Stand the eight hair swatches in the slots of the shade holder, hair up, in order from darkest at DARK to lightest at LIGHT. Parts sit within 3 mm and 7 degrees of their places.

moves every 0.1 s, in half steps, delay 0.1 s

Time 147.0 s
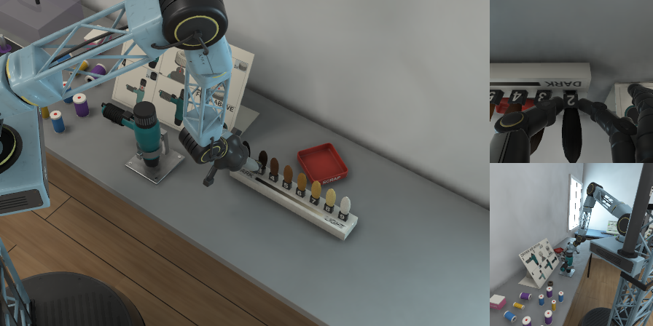C550 R499850550538578550422498563019t500477675i530595676m500520678r470595676e474683491

Rt500498500m500500499
Rt500497500i500505498m500501499r500503498
Rm500501499
Rt500496500i500504498
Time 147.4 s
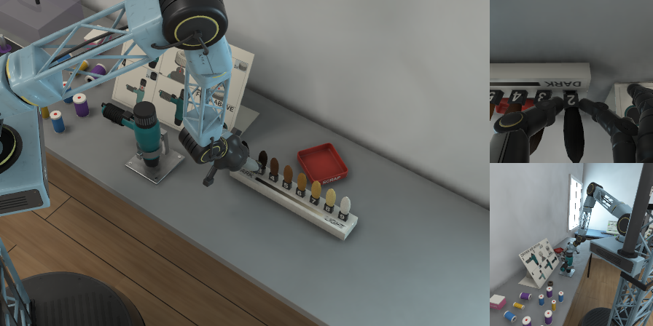C550 R499850550538578550422498563022t500477675i530596675m500522678r470597676e474683491

Rm500501500
R497500498t500495501r500501500
R493500495m500500501
R493500493m500499500
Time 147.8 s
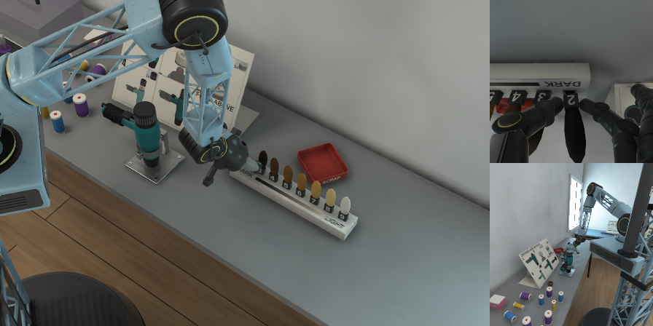C550 R499850550538578550422498563024t500476674i530598674m500523678r470599674e474683492

R491496489t500497501m500499500
R489488485
R488480486t500500501i500506497m500501500r500506497
R489474487499500502500t500501500i500513493m500502500r500514492
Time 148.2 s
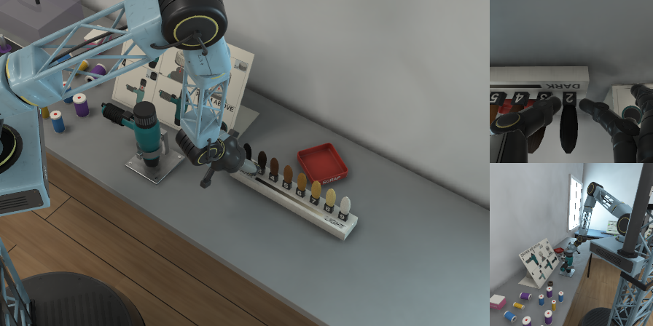C550 R497849548538578550422498563027t500472676i530599674m500522678r470599674e474682490

R490454486494500505500t500497500i500519489m500506500r500516490
R485428480489500509500t500494500i500518488m500509500r500517488
R483404476485500511500t500490500i500513490m500511500e428388473
R481392474482500514500t500488500i500508493m500512500r500509493e417386451
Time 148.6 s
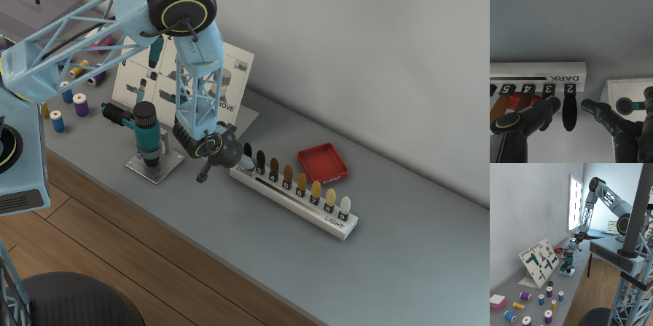C550 R495840544536581547423498563034t500470676i530616664m500527678r470615665e468671489

R484390474483500513500t500490500m500510500r500505496e412390452
R482394477r500503497e413402457
R486414482495498504500
R490442486i500501499
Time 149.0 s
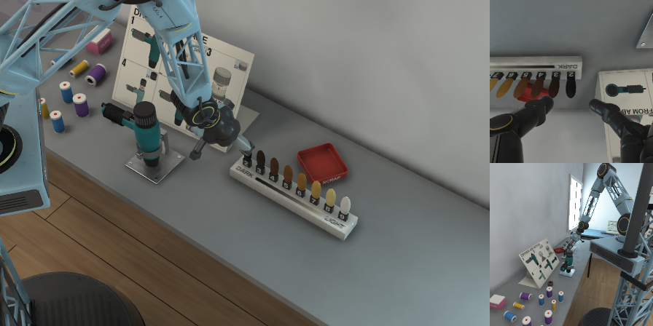C550 R490817539530588538423499563058t500459676i530624658m500540678r470623658e447645479

R496468492r500501499
hold
hold
hold
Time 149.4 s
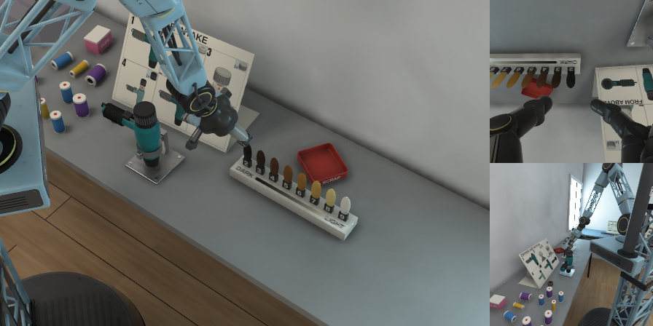C550 R489811537529588537422499563059t500458676i530624657m500540678r470624657e444642477

hold
hold
hold
hold
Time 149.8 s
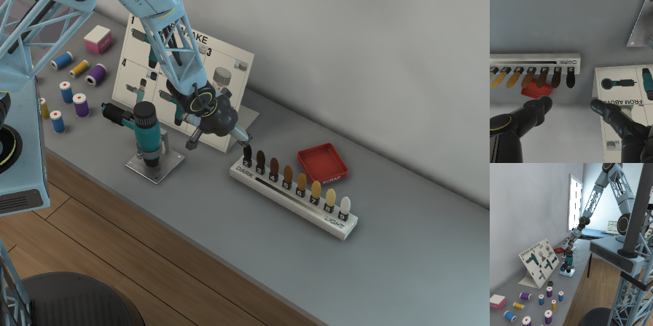C550 R489811537529588537422499563059t500458676i530624657m500540678r470624657e444642477

hold
hold
hold
hold
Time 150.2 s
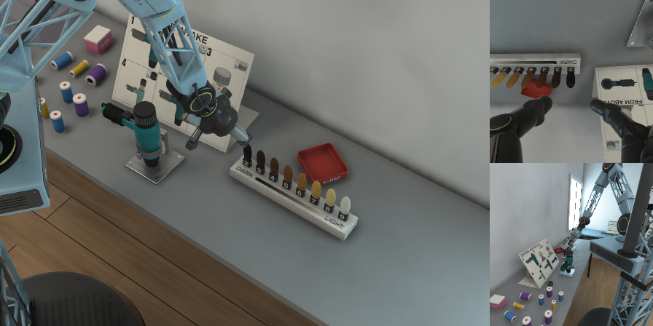C550 R489811537529588537422499563059t500458676i530624657m500540678r470624657e444642477

hold
hold
hold
hold
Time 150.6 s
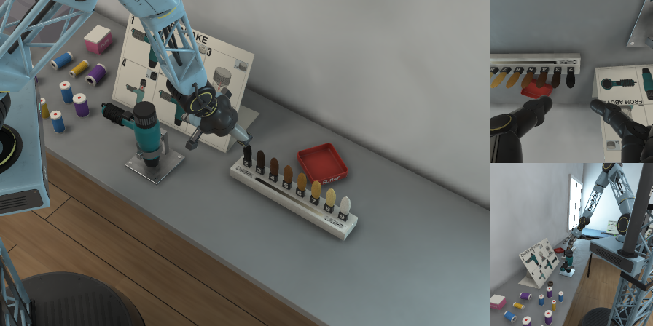C550 R489811537529588537422499563059t500458676i530624657m500540678r470624657e444642477

done
